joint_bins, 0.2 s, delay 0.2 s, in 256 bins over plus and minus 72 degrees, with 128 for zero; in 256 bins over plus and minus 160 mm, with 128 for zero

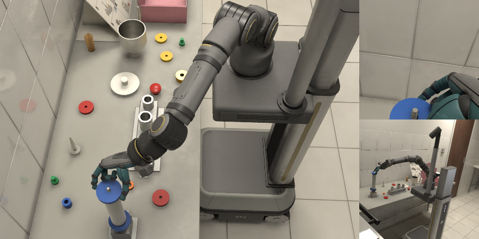R joints -63 40 -1 66 133 -46 -60, 430 525 286, 19 54 -82, 94 -33 0, 41, tips 14 4 104, 13 76 105, 5 37 53. Torso joints 576. Base. Camera 245 921 1214, 3 -54 -84, -100 -4 0

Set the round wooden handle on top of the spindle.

128 118 127 141 126 131 131 163 128 128 128 128 128 128 128 128 129 128 128 128 128
